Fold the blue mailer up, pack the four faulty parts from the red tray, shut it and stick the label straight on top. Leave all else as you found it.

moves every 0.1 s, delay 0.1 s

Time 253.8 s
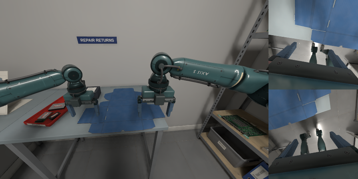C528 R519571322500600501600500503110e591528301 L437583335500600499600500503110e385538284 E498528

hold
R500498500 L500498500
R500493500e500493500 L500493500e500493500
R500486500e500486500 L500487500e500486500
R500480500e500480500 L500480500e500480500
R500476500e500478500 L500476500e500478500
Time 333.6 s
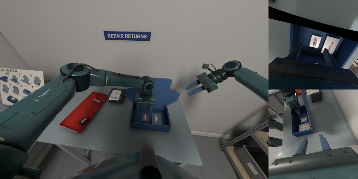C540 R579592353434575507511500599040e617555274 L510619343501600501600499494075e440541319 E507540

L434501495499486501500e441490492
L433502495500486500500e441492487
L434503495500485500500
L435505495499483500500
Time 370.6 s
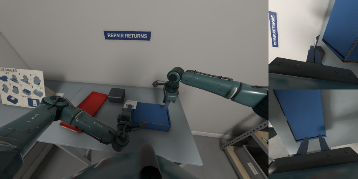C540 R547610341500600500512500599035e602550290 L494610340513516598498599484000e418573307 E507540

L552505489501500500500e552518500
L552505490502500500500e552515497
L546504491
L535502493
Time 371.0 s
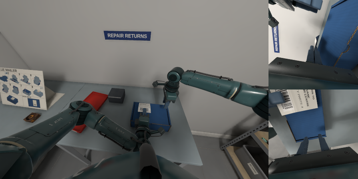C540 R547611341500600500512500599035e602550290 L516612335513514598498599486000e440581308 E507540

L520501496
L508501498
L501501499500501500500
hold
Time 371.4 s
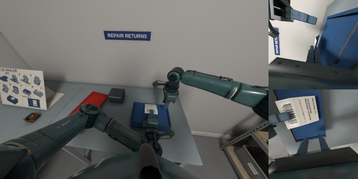C540 R547611341500600500512500599035e602550290 L523613334513514598498599486000e449584306 E507540

hold
R496501501 L499504501
R489502503 L499510502
R479504505 L499515501495500500500
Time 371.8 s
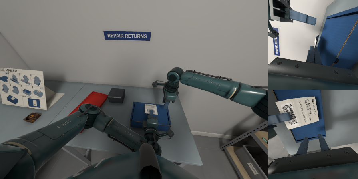C540 R545611342500600500512500599035e600550291 L523614334513514598498599486000e449584305 E507540

R469506507 L499517499488500501500
R464508508500501500500 L499516499483500502500
R464510508 L500514498481500503500e495498502
R472515507 L500510498483500503500e496496503
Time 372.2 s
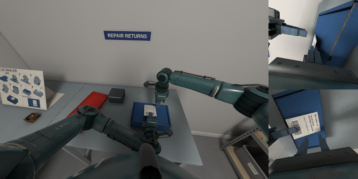C540 R531614345500600500513500599035e589553297 L523621333513535593496594466000e447585305 E507540

R482521504 L500506498487500502500
R492524502 L500503499492500501500
R497524501
R499521500 L500500499499500500500
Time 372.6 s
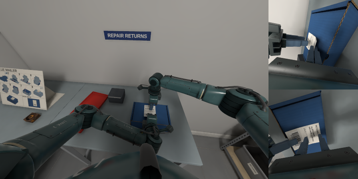C540 R527622346500600500513500599035e584556299 L523623333512547588494589454000e446585305 E507540

R500515500 L500500499500500500515
R501510500
R501509500
hold
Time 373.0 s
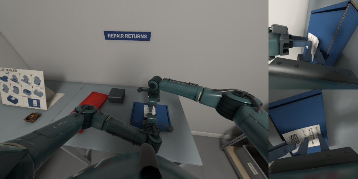C540 R526626347500600501513499599035e583559299 L523623333512547588494588454015e446585306 E507540

hold
L500499500
L499497497
L499497492
L498497486500500500510
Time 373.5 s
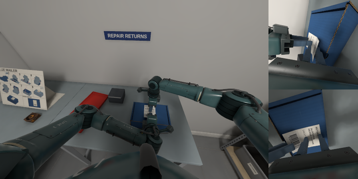C540 R526625347500600501513499599035e583559299 L523622332512546588494589454015e446585306 E507540

R501505500 L486495482502500500500
R501498500 L468491482505500499500
R500491495 L451488490508500499500e461493503
R499482487 L443486500510500499500e451485504
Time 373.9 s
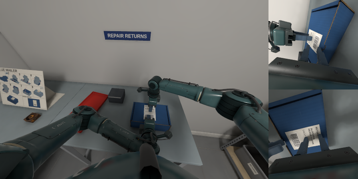C540 R526625346500600500513500599035e583559299 L516620325512544589494590457025e441586305 E507540

R497483477 L441487513509500499500e444478502
R496492470e514494495 L442489525507499499500e440473499
R496506473 L445491533506499499500e440470494
R498516482 L447491535505500499500e442467489
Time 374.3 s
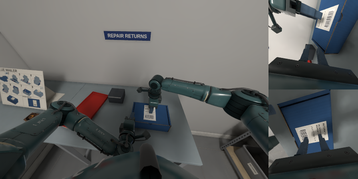C540 R525620336500600501513499599035e589556297 L490614331513531594496595469025e413574305 E507540

R499520490 L454493531504500500500
R500516496 L464494525503500500500
R500510500 L479497515
L491499507
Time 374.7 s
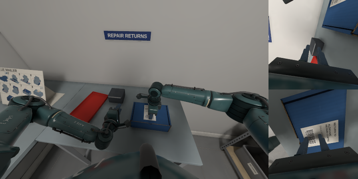C540 R525626333500600501513499599035e589559296 L472611342513526596497597474025e397565300 E507540

hold
hold
hold
hold
hold
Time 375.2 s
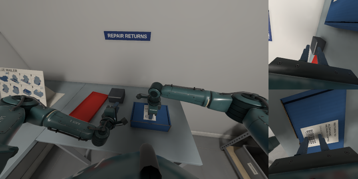C540 R525626333500600501513499599035e589559296 L471611343513526596497597474025e397565300 E507540

hold
L501501502
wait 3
R500498500
R501487500
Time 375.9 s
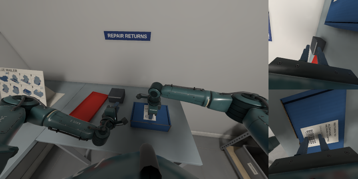C540 R525626333500600501513499599035e589559296 L471611344513526596497597474025e397565299 E507540

R505471499
R513460497
R528464493
R543474490e538483479
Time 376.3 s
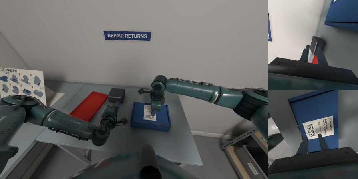C540 R531612331500600501513499599035e596553294 L472611343513526596497597474025e397565299 E507540

R551482487e541486473 L500500500
R553484487e541489468
R553485487e539489465
R554485487
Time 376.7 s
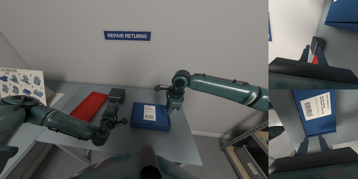C540 R549606327500600501513500599035e608549285 L471611343513526596497597474025e397565299 E507540

R553485487
R551485487
R541488489
R529492493
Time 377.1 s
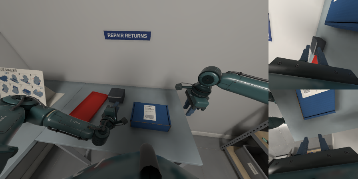C540 R571600321500600500513500599035e622545269 L471610343513526596497597474025e397565299 E507540

R515496497
hold
hold
hold
